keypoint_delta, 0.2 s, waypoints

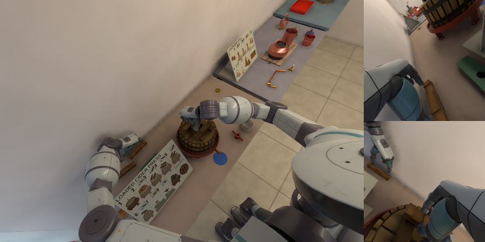R -8 846 519, 5 100 7, -77 -1 64, 24, tips 22 36 153, 29 80 154, 6 80 155. L -388 1033 456, -9 99 9, -64 1 -77, 63, tips 22 -1 153, 22 -114 155, 9 -54 93. Base. Camera 1104, -5 85 53, 100 6 0

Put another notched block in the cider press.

R501507502487500505509500487t502527491i500482494m500490496 L500501500508501510491501489t500489500i500509500m499500500 B500500500
